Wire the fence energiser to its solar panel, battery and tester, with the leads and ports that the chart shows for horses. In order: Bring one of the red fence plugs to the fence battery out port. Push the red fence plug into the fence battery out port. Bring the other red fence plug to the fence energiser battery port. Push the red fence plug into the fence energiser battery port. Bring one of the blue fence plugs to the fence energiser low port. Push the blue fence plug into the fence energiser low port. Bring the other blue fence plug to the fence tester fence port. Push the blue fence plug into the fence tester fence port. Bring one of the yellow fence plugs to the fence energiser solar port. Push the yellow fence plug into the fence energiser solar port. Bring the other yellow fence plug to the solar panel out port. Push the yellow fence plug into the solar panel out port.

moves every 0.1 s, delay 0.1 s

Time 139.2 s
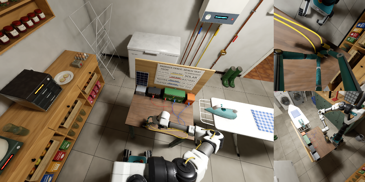C556 R532799347457590509412456519011t500487667i511503701m489502700e628698287

R500486499e504490501
R499478499
R498471499
R499470499
R499474499
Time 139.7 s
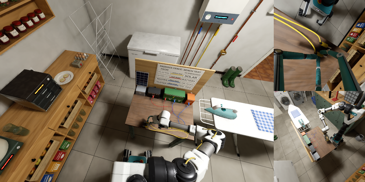C556 R532793347457590509412456519011t500487667i511502701m489501700e630694287

R499481499
R498488499
hold
hold
R499498499
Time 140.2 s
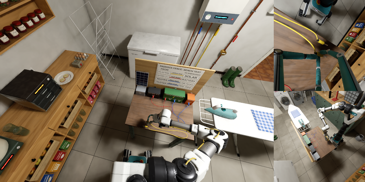C556 R532788347457590509412456519011t500487667i511502701m489501700e631692287

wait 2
R502497501
R506495504
R514490511500501500500
R521487516500503500500
R529486522500509500500
